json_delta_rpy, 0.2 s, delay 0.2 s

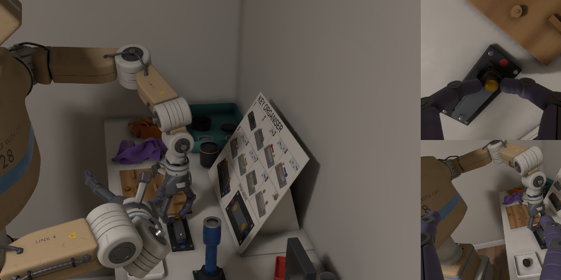R 384 -162 1131, -29 95 -7, 91 26 -33, 126, tips 0 -74 146, 0 74 147. L 450 152 843, -1 1 -100, 58 81 0, 20, tips 0 19 130, 0 -18 130. Base. Camera 587 -1134 1716, -4 90 -44, 100 6 3

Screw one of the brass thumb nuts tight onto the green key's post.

{"left": {"position": {"x": 0.3, "y": 0.5, "z": 0.4}, "rotation": {"roll": 0.1, "pitch": -0.2, "yaw": 25.2}}}
